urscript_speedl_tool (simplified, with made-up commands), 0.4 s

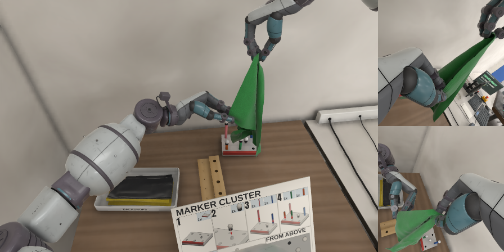R 176 365 695, -2 100 -2, -77 0 64, 0, tips 22 51 152, 31 69 154, 6 67 153. L 90 534 637, 91 30 -30, -31 -1 -95, 0, tips 19 -49 153, 29 -63 155, 6 -60 154. Base. Camera 931, -4 66 75, 100 6 0

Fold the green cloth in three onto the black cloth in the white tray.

right: speedl(in_tool([0.032, 0.042, 0.027, 0.00, 0.05, 0.22]), a=5)
right: rq_move(255)
right: set_thumb([0.000, 0.000, 0.000])
right: set_index([0.000, 0.000, 0.000])
right: set_middle([0.000, 0.000, 0.000])
left: speedl(in_tool([-0.022, 0.045, -0.112, 0.15, -0.23, -0.04]), a=5)
left: rq_move(255)
left: set_thumb([0.000, 0.000, 0.000])
left: set_index([0.000, 0.000, 0.000])
left: set_middle([0.000, 0.000, 0.000])
set_base([0.000, 0.000, 0.000])
